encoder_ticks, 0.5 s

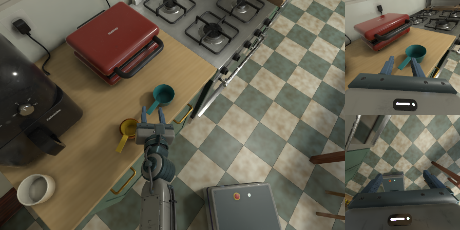R joints 48 0 68 0 -116 0, 725 -239 174, 0 0 -100, 0 -100 0, 110. L joints -19 56 95 -2 -9 -135, 552 580 92, 93 5 -36, -3 -97 -22, 45. Torso joints 916. Camera 325 568 636, 36 -9 -93, -9 -99 7
2595,2048,2817,2048,734,2047,110,1829,2681,3132,2025,1951,509,45,916

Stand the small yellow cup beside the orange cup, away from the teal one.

2595,2049,2817,2048,734,2047,110,1588,2936,2946,2207,2403,568,45,916
